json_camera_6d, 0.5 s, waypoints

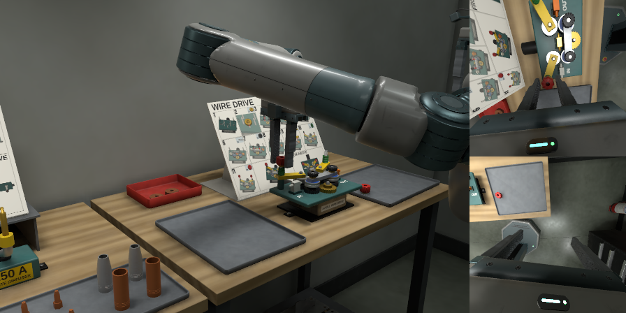R 696 -204 1331, -1 96 28, 89 -12 44, 128. L 126 12 1219, -1 96 29, 64 23 -73, 41. Base. Camera 499, 1 -96 -29
{"right": {"position": [0.696, -0.204, 1.331], "rotation": [-0.458, -0.257, 0.851, 0.889, -0.121, 0.442], "gripper": 0.128}, "left": {"position": [0.126, 0.012, 1.219], "rotation": [0.768, -0.177, 0.615, 0.640, 0.225, -0.734], "gripper": 0.041}, "base": [0.000, 0.000, 0.000]}

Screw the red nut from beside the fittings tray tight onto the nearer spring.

{"right": {"position": [0.696, -0.204, 1.331], "rotation": [-0.458, -0.258, 0.851, 0.889, -0.122, 0.442], "gripper": 0.128}, "left": {"position": [0.126, 0.010, 1.218], "rotation": [0.790, -0.168, 0.589, 0.613, 0.230, -0.756], "gripper": 0.001}, "base": [0.000, 0.000, 0.000]}
